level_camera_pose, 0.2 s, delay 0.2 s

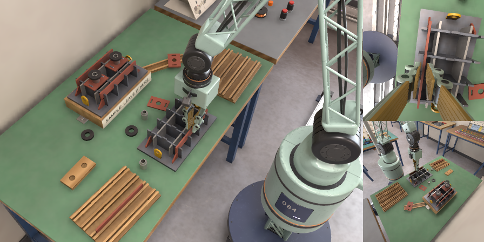R 75 1079 803, 0 100 0, -83 0 55, 14. Base. Camera 2001, 3 80 60, 100 -3 0
R519770451500600500417500555014 B500500500

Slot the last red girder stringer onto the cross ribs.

R514757444499600500417499556014
